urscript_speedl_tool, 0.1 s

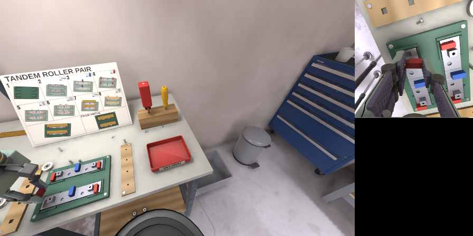R -402 409 136, -1 100 0, -4 0 100, 25. Base. Head -18 43. Camera 487, 0 68 74, 100 0 0

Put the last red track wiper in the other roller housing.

speedl(in_tool([0.004, -0.042, 0.035, -0.01, -0.04, -0.69]), a=5)
rq_move(221)
set_base([0.000, 0.000, 0.00])
set_head([0.00, 0.00])
